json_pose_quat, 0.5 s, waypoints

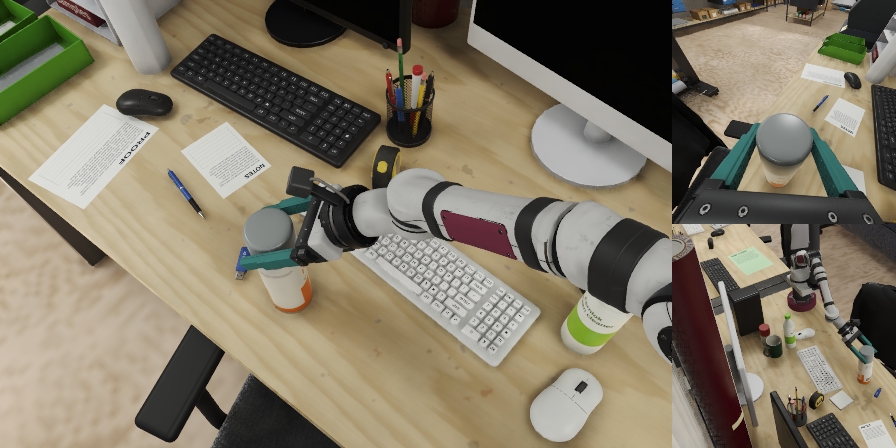R 21 665 170, -32 76 -57, 92 39 0, 65. Camera -164 329 766, 37 38 -85, 62 -78 -9
{"arm": {"position": [0.021, 0.665, 0.170], "rotation": [0.386, -0.491, -0.738, -0.255], "gripper": 0.065}}

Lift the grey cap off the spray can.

{"arm": {"position": [0.031, 0.675, 0.285], "rotation": [0.380, -0.496, -0.737, -0.257], "gripper": 0.060}}
